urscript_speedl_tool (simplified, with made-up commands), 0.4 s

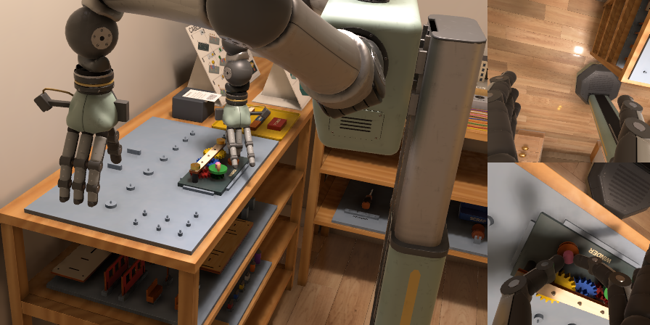R 17 746 1619, 0 100 -4, 29 -4 -96, 11, tips 0 -15 143, 23 100 132, 0 13 145, -23 93 138. L -209 480 931, 0 100 0, 21 0 98, 126, tips 0 76 145, 23 -74 147, 0 -74 147, -23 -74 147. Base. Camera 806, 3 43 90, 100 -6 0

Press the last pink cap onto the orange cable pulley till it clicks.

right: speedl(in_tool([0.000, 0.000, 0.002, 0.00, 0.00, 0.00]), a=5)
right: rq_move(220)
right: set_thumb([0.000, 0.000, 0.000])
right: set_index([0.000, 0.005, -0.006])
right: set_middle([0.000, 0.000, 0.003])
right: set_ring([0.000, 0.011, -0.010])
left: speedl(in_tool([0.000, 0.001, 0.000, 0.00, 0.00, 0.00]), a=5)
left: rq_move(0)
left: set_thumb([0.000, 0.000, 0.000])
left: set_index([0.000, 0.000, 0.000])
left: set_middle([0.000, 0.000, 0.000])
left: set_ring([0.000, 0.000, 0.000])
set_base([0.000, 0.000, 0.000])
